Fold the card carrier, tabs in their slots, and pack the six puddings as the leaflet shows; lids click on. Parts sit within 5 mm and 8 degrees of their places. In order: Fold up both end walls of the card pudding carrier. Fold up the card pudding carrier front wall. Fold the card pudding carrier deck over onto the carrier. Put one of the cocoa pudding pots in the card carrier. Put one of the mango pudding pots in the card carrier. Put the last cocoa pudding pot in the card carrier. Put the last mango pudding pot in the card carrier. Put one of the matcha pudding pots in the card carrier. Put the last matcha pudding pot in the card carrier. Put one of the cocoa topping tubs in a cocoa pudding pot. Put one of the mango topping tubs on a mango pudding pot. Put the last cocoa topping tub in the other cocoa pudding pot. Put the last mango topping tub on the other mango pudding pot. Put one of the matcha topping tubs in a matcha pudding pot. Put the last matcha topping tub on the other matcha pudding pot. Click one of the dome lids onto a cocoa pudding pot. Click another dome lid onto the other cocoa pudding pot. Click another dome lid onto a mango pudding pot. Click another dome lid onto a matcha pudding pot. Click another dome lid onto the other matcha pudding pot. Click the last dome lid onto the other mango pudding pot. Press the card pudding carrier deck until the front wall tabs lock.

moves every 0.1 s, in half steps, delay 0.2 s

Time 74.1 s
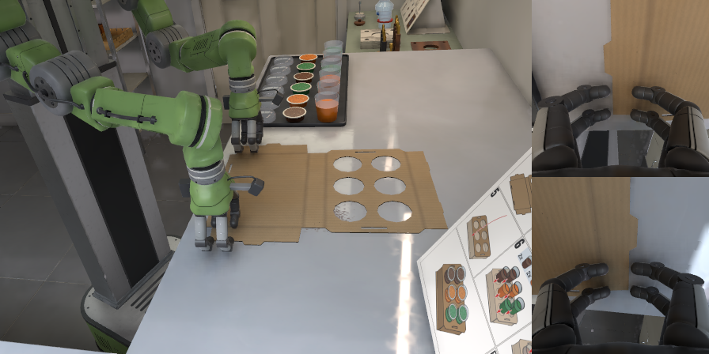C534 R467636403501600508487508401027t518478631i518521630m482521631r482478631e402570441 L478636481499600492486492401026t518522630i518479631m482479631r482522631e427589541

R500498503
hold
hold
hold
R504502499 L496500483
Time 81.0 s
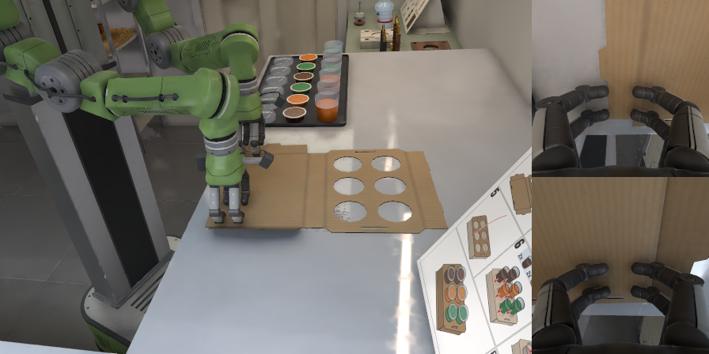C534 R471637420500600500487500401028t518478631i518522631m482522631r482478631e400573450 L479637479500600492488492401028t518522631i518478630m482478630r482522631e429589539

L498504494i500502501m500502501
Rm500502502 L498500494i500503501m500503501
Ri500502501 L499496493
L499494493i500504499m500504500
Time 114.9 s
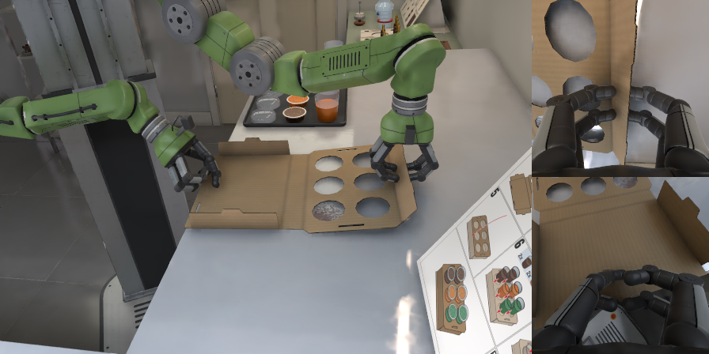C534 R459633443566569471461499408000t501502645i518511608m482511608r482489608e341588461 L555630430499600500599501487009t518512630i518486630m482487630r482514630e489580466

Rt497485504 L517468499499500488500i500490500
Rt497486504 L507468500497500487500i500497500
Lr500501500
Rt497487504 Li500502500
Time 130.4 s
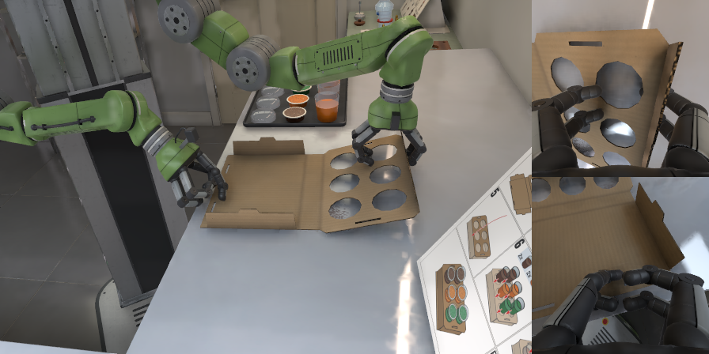C534 R463633429566570472462500408000t501497645i518511608m482511608r482489608e345589457 L550630444492600502599508486046t518531631i518469630m482469630r482531631e486581476

R473516485501510502500 L484498456500508500500 B502499522
R473516485501510502500 L483498452500510500500 B502499523
R474516484499510503500 L484498452499510498500 B501499524
R473516482500510504500 L483500453499510498500 B501498524
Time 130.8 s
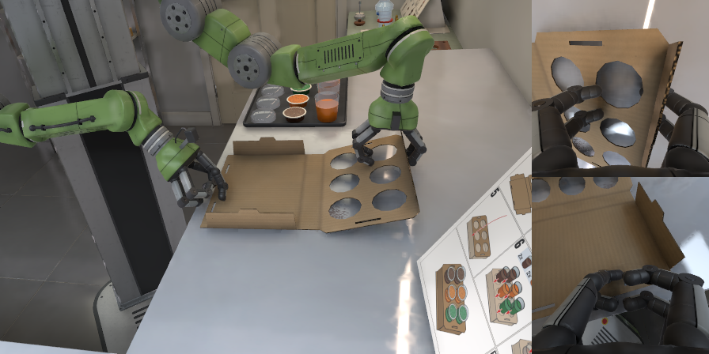C534 R463633429566569472461500408000t501497645i518511608m482511608r482489608e345588454 L550630444491600502599509486046t518531631i518469630m482469630r482531631e487581477

R472516483502510504500 L481498451500510500500 B502498524
R470516483502512504500 L479498450498510501500 B502498525
R470516482501512502500 L481498447498510501500 B502499526
R471516482501510502500 L481500449500510500500 B501499526
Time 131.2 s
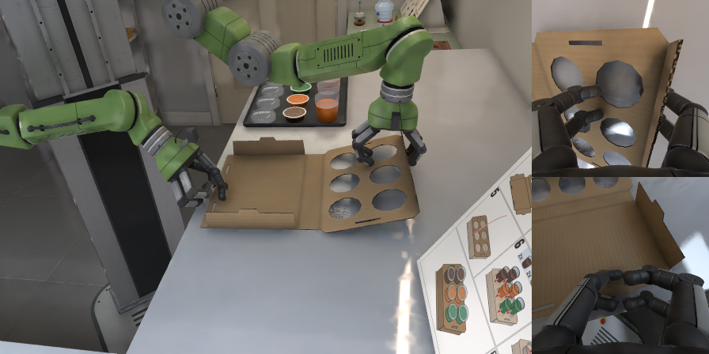C534 R463633429566570472461500408000t501497645i518511608m482511608r482489608e345588450 L550630444492600502599509486046t518531631i518469630m482469630r482531631e487580478

R471516481501510504500 L481498447499510498500 B501499526
R471516481501512504500 L480498448499510498500 B502498526
R471516483501512504500 L479498448498510501500 B502498526
R470516480501512502500 L482498447500510500500 B502498526
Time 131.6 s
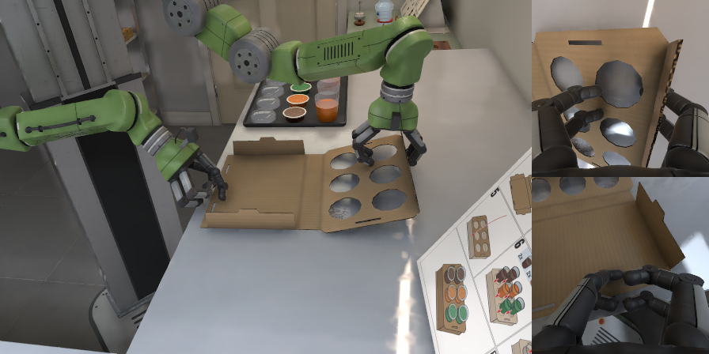C534 R463633430566570473462500408000t501497645i518511608m482511608r482489608e345587446 L550630444492600501599508486046t518531631i518469630m482469630r482531631e488579479

R471516480501512502500 L481498447500510500500 B501499526
R470516482501512504500t496490502 L481500449500510500500 B502499525
R472516481501510504500 L482500449498510501500 B502499525
R473516482501510504500 L481498451498510500500 B502498525
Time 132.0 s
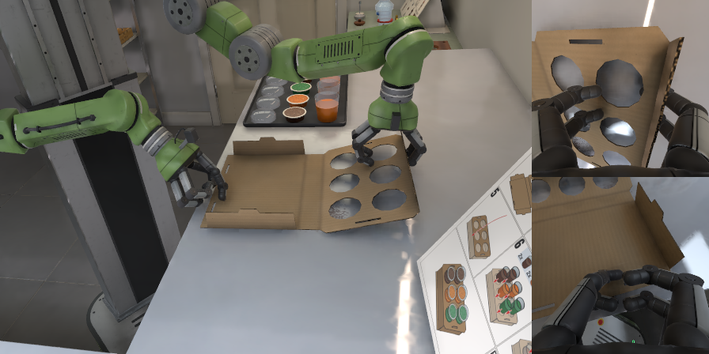C534 R463633429566570472461501408000t501497645i518511608m482511608r482489608e345587442 L550630444491600502599509486046t518531631i518469630m482469630r482531631e488577480

R471516482500512502500 L480498451500510500500 B501498525
R470516482500512502500 L481498451500510498500 B501499524
R470516483501510504500 L482498450500510498500 B501499524
R473516484501510504500 L484498454498510500500 B502499523
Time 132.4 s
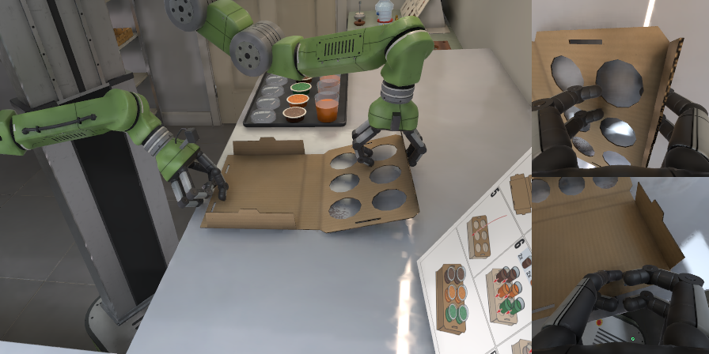C534 R463633429566569472461500408000t501496644i518511608m482511608r482489608e345586438 L549630444491600502599509486046t518531631i518469630m482469630r482531631e489576481

R473516484501510504500 L483500458498510500500 B502498523
R473516484501510504500 L484498456500508500500 B501499522
R474516485500510504500 L485500458500508500500 B501499521
R474516485500508502500 L486498459500508500500 B501499520
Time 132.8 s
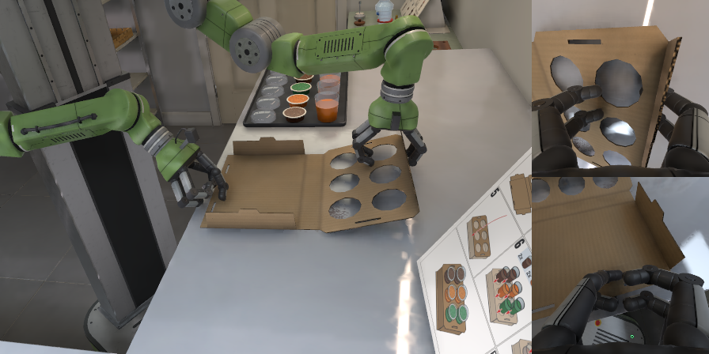C534 R463633429566570472461500408000t501496644i518511608m482511608r482489608e346585434 L550630444492600501599508486046t518531631i518469630m482469630r482531631e489574482

R475516486500508502500t496491503 L486498463498508500500 B502499519
R477514488500508504500 L487498465498506500500 B501499518
R477516487500508504500 L488498467500506500500 B501499517
R479516489500508504500 L488500469500506500500 B501499516
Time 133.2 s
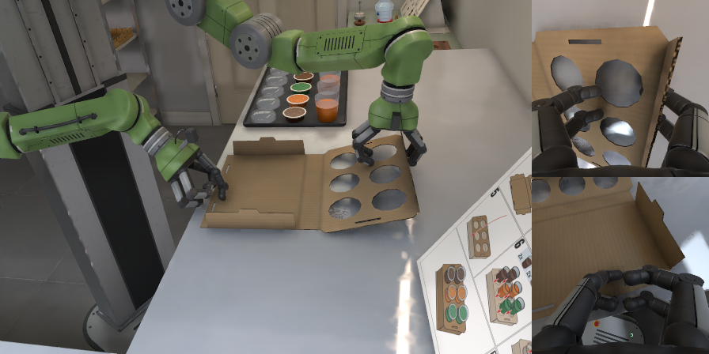C534 R463633429566569472461500408000t501497644i518511608m482511608r482489608e347584431 L550630444491600501599509486046t518531631i518469630m482469630r482531631e489572483

R480516489500506504500 L489498470500506498500 B501499514
R482516491500506504500 L489500474500506498500 B501499513
R482516490500506502500 L490500478500506500500 B501499512
R482516492500506502500 L492498480 B501499511
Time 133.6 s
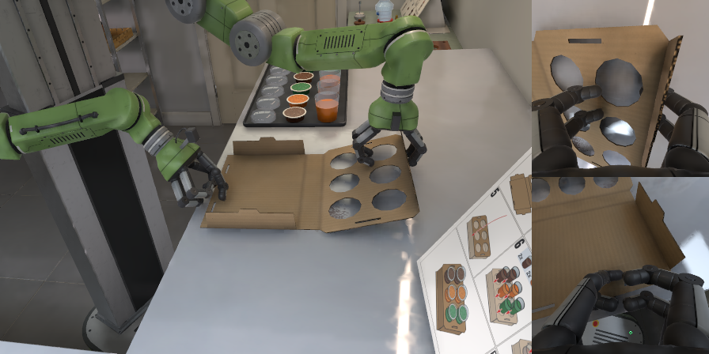C534 R463633429566570472461500408000t501497645i518511608m482511608r482489608e348583428 L550630444492600502599508486046t518531631i518469630m482469630r482531631e489571483

R484516492 L494498480498504500500 B500500510
R486516494502504504500 L494498484 B500500508
R486516496 L494500488500502500500 B500500507
R488516498 L496500490500502500500 B501499506
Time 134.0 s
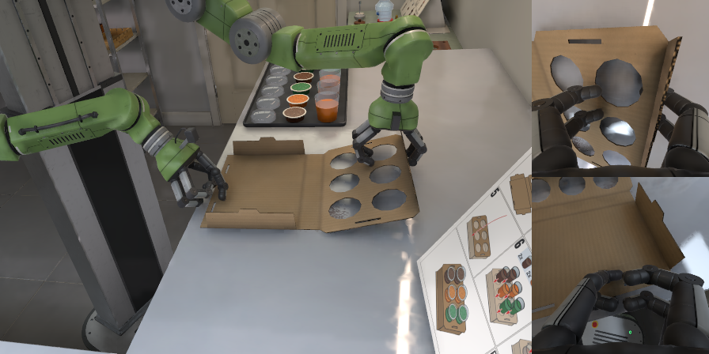C534 R463633429566569472461500408000t501497645i518511608m482511608r482489608e348583426 L550630444492600501599508486046t518531631i518469630m482469630r482531631e489570483

R488516498500502502500 L496500492 B501500504
L498498496 B500500502
R492516500500502504500 L498498498
hold
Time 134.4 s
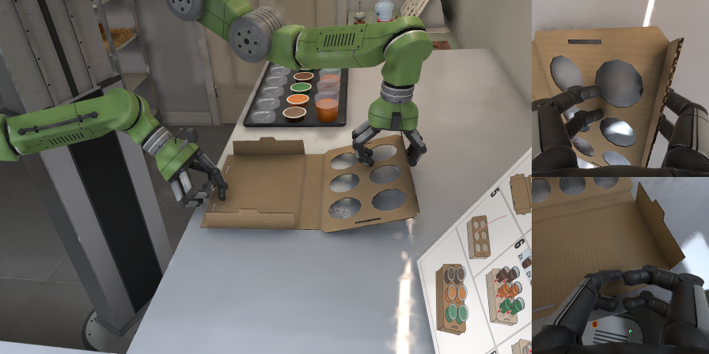C534 R463633430566570473462500408000t501497645i518511608m482511608r482489608e348582425 L550630444491600501599509486046t518531631i518469630m482469630r482531631e489569484

hold
hold
R500508500500500500500 L500496504
R498516500 L500494506
R498518502 L498486504500500498500
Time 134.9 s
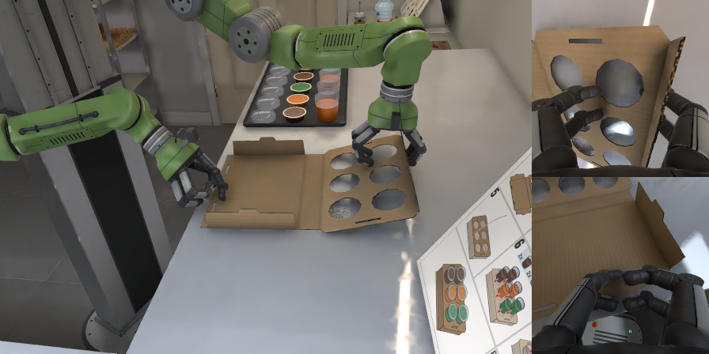C534 R463633430566570472461500408000t501497645i518511608m482511608r482489608e349582425 L550630444492600501599509486046t518531631i518469630m482469630r482531631e489569484

L494476502500500496500
L488464502498500494500
L484454503498500494500
L474446505498502492500
